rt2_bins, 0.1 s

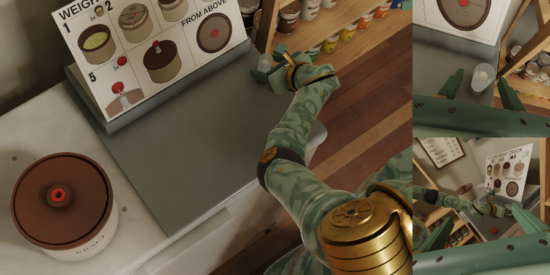R 349 -225 1178, 39 90 -21, 88 -43 -19, 110. L 540 -11 930, 75 8 -65, 11 -99 0, 65. Base. Camera -6 522 2133, 34 -23 -91, -52 -85 2

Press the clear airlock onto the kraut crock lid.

0 128 128 128 128 128 128 0 130 129 126 128 128 128 105 128 128 128
